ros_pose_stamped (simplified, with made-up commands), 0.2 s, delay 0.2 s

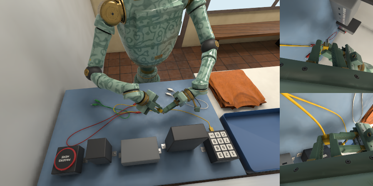R 459 -175 92, 29 58 -76, -36 80 48, 16. L 481 -144 94, 0 -90 -44, 19 -44 88, 26. Base. Camera 732 -401 709, -54 24 -80, 43 90 -2
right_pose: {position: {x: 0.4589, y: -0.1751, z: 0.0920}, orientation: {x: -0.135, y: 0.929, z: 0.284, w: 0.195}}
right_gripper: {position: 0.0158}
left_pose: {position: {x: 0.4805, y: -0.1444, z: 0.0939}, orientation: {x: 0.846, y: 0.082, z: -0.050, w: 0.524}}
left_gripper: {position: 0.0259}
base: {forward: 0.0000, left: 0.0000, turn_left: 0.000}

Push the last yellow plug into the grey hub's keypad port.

right_pose: {position: {x: 0.4648, y: -0.2094, z: 0.0877}, orientation: {x: -0.071, y: 0.947, z: 0.216, w: 0.226}}
right_gripper: {position: 0.0000}
left_pose: {position: {x: 0.4669, y: -0.0995, z: 0.0993}, orientation: {x: 0.874, y: 0.118, z: -0.053, w: 0.468}}
